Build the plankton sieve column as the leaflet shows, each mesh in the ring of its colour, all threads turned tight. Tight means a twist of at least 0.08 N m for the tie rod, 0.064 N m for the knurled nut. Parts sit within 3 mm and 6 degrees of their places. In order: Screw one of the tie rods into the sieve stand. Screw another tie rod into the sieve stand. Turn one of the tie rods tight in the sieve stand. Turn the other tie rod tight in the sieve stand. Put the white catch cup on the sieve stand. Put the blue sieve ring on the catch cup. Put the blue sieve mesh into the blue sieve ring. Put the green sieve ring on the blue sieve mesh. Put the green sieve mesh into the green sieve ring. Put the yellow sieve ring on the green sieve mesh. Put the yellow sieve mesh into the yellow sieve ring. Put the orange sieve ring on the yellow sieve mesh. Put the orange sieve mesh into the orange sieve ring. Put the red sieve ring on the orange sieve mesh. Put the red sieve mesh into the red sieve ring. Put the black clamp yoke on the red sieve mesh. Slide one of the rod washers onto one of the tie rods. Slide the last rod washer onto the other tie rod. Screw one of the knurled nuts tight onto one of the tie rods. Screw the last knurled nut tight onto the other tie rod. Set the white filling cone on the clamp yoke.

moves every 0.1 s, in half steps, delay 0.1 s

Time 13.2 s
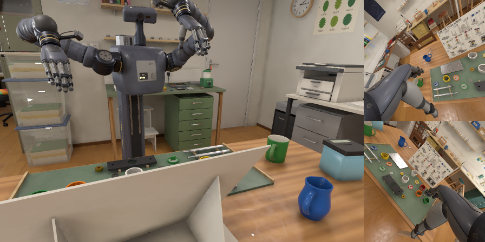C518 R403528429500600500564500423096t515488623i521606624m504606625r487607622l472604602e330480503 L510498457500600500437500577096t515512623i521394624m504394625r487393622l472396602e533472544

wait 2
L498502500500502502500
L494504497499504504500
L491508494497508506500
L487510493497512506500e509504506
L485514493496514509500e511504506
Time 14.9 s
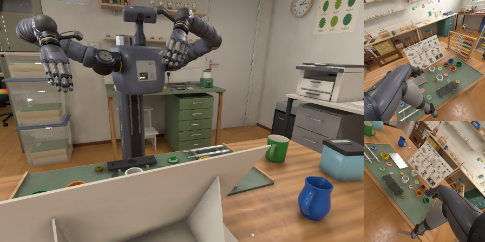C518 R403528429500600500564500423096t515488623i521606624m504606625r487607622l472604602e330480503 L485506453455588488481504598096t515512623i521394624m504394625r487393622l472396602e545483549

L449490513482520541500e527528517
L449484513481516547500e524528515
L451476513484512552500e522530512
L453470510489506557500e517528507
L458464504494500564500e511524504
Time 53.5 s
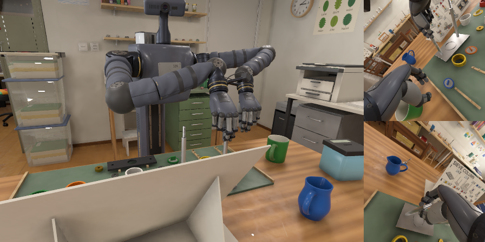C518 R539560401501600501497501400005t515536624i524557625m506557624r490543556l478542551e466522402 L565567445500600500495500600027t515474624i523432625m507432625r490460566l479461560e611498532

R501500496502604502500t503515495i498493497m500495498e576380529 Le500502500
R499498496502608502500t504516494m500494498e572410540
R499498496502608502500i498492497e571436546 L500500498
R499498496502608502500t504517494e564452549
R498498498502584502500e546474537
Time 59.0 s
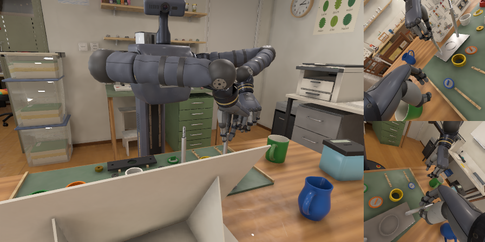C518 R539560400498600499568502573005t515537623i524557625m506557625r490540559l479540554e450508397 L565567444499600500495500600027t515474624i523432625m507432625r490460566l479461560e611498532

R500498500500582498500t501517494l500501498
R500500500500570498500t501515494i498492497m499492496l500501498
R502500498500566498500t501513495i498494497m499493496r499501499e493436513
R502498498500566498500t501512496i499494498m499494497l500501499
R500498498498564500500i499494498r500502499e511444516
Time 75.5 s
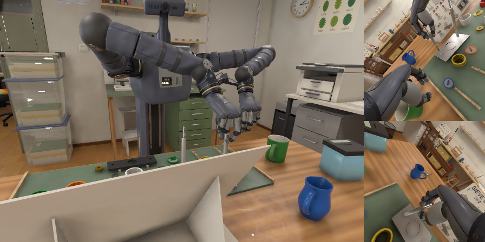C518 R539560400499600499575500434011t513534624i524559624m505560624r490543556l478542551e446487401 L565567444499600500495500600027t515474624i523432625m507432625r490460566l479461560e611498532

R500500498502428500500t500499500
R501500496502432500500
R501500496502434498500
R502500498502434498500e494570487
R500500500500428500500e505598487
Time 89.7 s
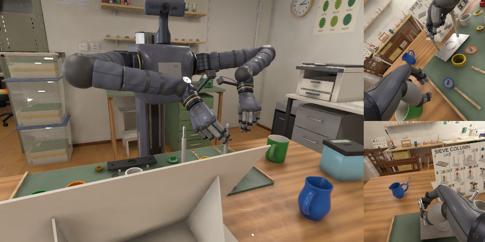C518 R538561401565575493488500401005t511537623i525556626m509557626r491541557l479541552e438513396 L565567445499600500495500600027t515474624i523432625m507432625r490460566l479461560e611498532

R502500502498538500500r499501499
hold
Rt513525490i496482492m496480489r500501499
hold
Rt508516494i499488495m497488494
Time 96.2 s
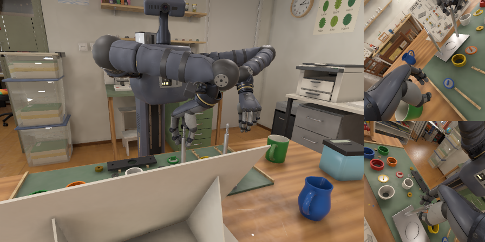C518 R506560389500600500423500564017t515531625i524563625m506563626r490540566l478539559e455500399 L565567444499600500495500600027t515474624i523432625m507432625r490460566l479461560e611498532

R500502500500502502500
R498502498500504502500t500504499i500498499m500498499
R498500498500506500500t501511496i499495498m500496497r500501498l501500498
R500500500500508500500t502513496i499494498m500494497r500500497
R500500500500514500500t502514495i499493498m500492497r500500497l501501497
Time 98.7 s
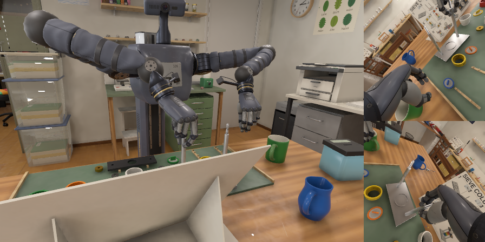C518 R506560389499600500577501436005t515537624i524556624m506557625r490543556l478542551e410488404 L565567445499600500495500600027t515474624i523432625m507432625r490460566l479461560e611498532

R501498496498596500500
R501498494500604500500t500512496
R501498494500608502500t500513496
R501498496500610502500e610486490
R499500496500610502500e608482500
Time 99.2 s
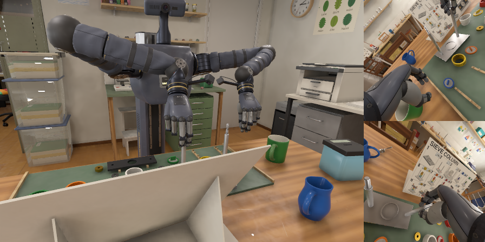C518 R506560389501600500490501401005t514535624i524555624m506556624r490543556l478542551e432488400 L565567445499600500495500600027t515474624i523432625m507432625r490460566l479461560e611498532

R499498496500608502500
R498498498500608502500t502513496i499498499m500498499e586502506
R498500498500610502500t503512496e581486515
R496500497502610502500e574480520
R498498500502608502500e561484520
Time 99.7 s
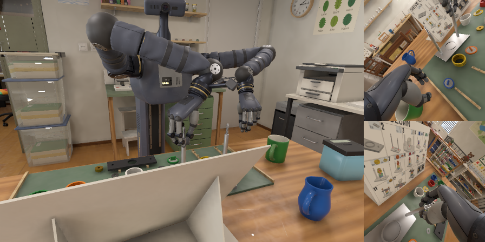C518 R506560389500600499414500449006t513535624i524555624m506557625r490543556l478542551e451487402 L565567445499600500495500600027t515474624i523432625m507432625r490460566l479461560e611498532

R498498500502580502500t503512496i499497499e538492513
R498498500500536500500t503513496i499496499m500496499
Rt503513496m500495498
Rt503514496
R498498500502500500500t503512496
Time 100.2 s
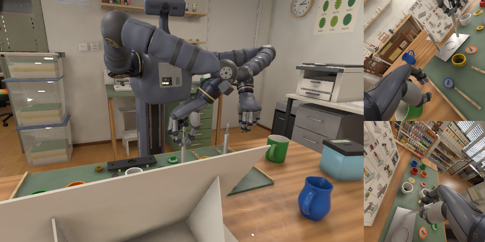C518 R506560389500600499400500493005t514536624i524556624m506557625r490543556l478542551e460485405 L565567445499600500495500600027t515474624i523432625m507432625r490460566l479461560e611498532

R498498500502492500500t501506498i499498499m500498499
R498500500502478500500t500499500i500501500m500501500
R498500500502452500500t500498500i500502500m500502500
R498498500502422500500t500498500i500503500m500503500e473474503
R498498500502406500500t500498500i500503500m500504500
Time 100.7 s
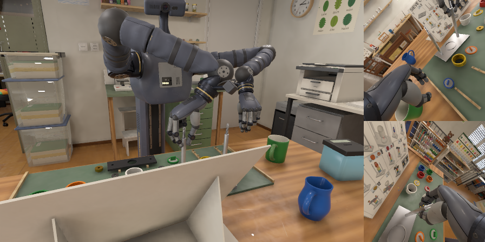C518 R506560389500600500409500458011t514533624i523558624m506559625r490543556l478542551e457482405 L565567444499600500495500600027t515474624i523432625m507432625r490460566l479461560e611498532

R498500502500402500500m500503500
R498500502500400500500t500499499e437478498
R500500500500400500500
R500500500500400500500e410512489
R500500500500402500500
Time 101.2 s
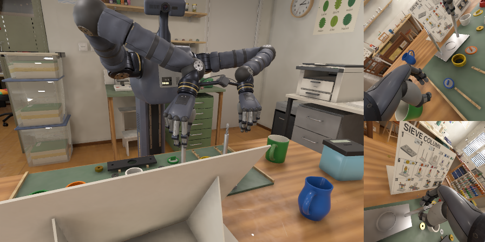C518 R506560389499600500483500401015t514531624i524560624m506562625r490543556l478542551e438479403 L565567445499600500495500600027t515474624i523432625m507432625r490460566l479461560e611498532

R498500500502402498500i500501500r500500501l500500501
R498500500502400498500r500498502l500499502e388544501
R500500500500404498500t500500501i500502501r500498504l501498503
R498500500500410498500t501500501l500499502
R498500500500416500500m501501500r500500502l501498503
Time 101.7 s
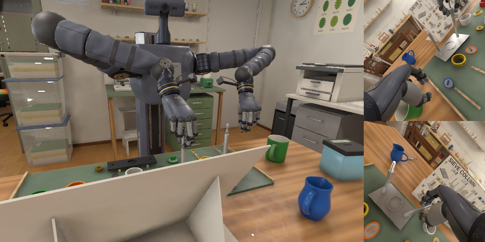C518 R506560389499600500569500428016t514531624i524562625m506562625r490541560l478540554e412488404 L565567444499600500495500600027t515474624i523432625m507432625r490460566l479461560e611498532

R500500498502426500500i500501500r500501504l501498503
R501500496502432498500l501499503
R501500496502434498500r500501503e480532498
R500500498500434498500r500500502l500500502e487556492
R498500500500434498500e498556489
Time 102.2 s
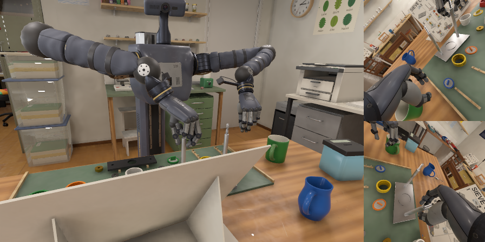C518 R506560389499600500599501487017t515531625i524563625m507563625r490542564l479538558e406496404 L565567445499600500495500600027t515474624i523432625m507432625r490460566l479461560e611498532

R498500500500430500500l500500501
R500500498500420500500r500499501
R502500500500414500500
R502500500500408500500r500499501
R500500500500402500500e579514478
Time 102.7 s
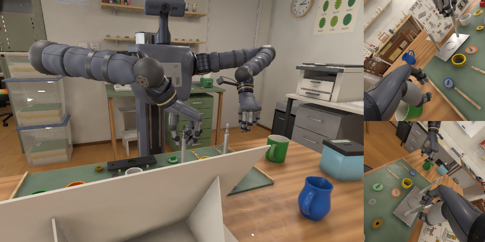C518 R506560389500600500580500560017t515531625i524563625m507563625r490540566l478538559e416506399 L565567444500600500495500600027t515474624i523432625m507432625r490460566l479461560e611498532

R500502500500398502500
R502500500500398502500e600504486
R502500500500400502500
R500500500500400502500e594498499
R498502500500400502500
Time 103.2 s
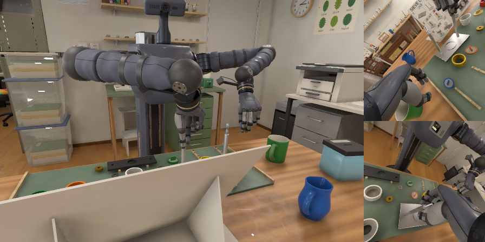C518 R506560389501600501496499600017t515531625i524563625m507563625r490540566l478538559e441507396 L565567444499600500495500600027t515474624i523432625m507432625r490460566l479461560e611498532

R500500500498400502500e575476510
R500500500498398502500e568452515
R498498498497406504500e552456516
R498498498497442504500
hold
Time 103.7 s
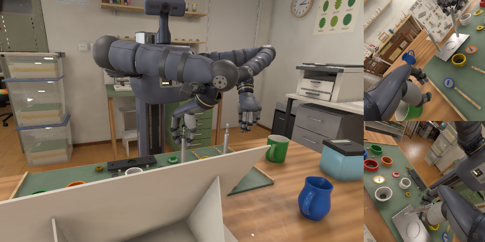C518 R506560389500600501425499567017t515531625i524563625m507563625r490540566l478538559e455501399 L565567445499600500495500600027t515474624i523432625m507432625r490460566l479461560e611498532

hold
hold
R500502500498502498500t500505500i500496500m500496500
Rt500506500i500495500m500495500
R498500500500504500500i500495500m500495500
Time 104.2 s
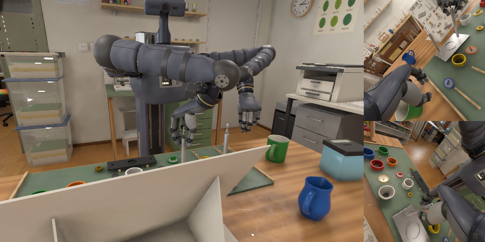C518 R506560389500600500424500565011t515534625i524560625m507560625r490540566l478538559e455500399 L565567445499600500495500600027t515474624i523432625m507432625r490460566l479461560e611498532

R500500500500506500500t501506498i500497499m500498499l501501500
R500500500500512500500t502514495i499495498m499495497r500500497l501501498
R500500500500526500500t502517493i499494497m499493496
R498500502500560500500t501511496i499497499m499495498r500500497l501500497e472502495
R498500502500592498500i499497499m500495498r500500497
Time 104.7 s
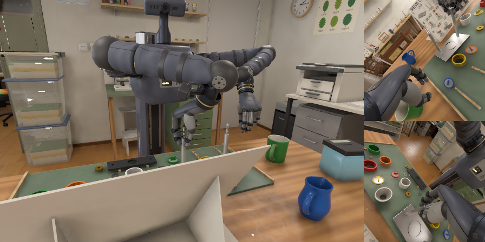C518 R506560389500600499443500582006t515537624i524556624m506559625r490540563l479539557e453501399 L565567444499600500495500600027t515474624i523432625m507432625r490460566l479461560e611498532

R498498502500604498500t501513495i499496498m500494497l501500498
R500498502500608498500t501515494i499494497m500492496r500500497l500500498e416502492
R500498500500608498500t501517493i499493497m500491496l500500498
R500498500500608498500t502520492i498492497m500490496r500501497l500500498e397494505
R500498500500608498500t501514495i498494498m499492497r500501497l500501498
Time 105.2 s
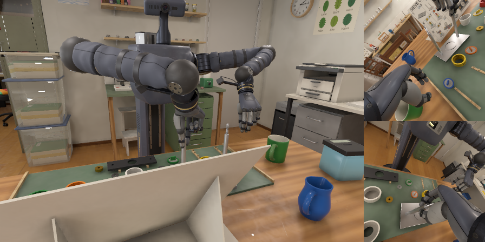C518 R506560389500600499541501591005t516538623i524556624m507559625r490540559l479539553e429501397 L565567444499600500495500600027t515474624i523432625m507432625r490460566l479461560e611498532

R502498500500606498500t501517494i498493498m499491496e405482519
R502498498500604498500t500514495i499494498m499492497r500501498l500501499
R502498498500600498500t500515495i499493498l500501499e432468526
R503498496500586498500t500516494i499493497m500492496r500501499
R503498496498572498500t500518493i498491497m500491496r499502499l500501499
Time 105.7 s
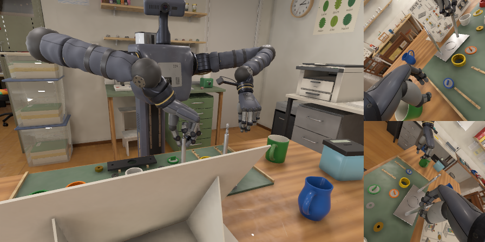C518 R506560389500600500598500520005t516538624i524556625m506558625r490542556l478541551e409494403 L565567445499600500495500600027t515474624i523432625m507432625r490460566l479461560e611498532

R503498496498566500500t500516494i498492497
R503498496500562500500i498493498m500492497e505442515
R503498496500560500500t500514495i499494498m500493497e508454512
R501500496500558500500t499514495e506486503
R501500496500556500500t499512496i499495498m500494497e503512494
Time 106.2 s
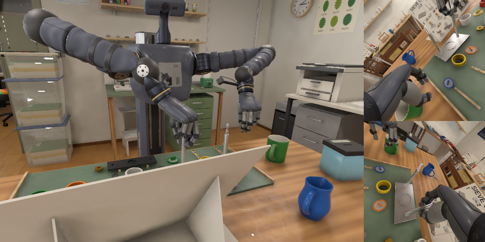C518 R506560390500600500593500462005t515537624i524556625m506558625r490543556l478542551e408485406 L565567445499600500495500600027t515474624i523432625m507432625r490460566l479461560e611498532

R501500496498566502500t499511496i499496498e511530486
R501500494498580502500t499510497i499497499m499495498e524542478
R501498494500592500500t499509497m499495498e547528476
R501498494500602500500t499510497
R499500494500606500500i499497499m500496498
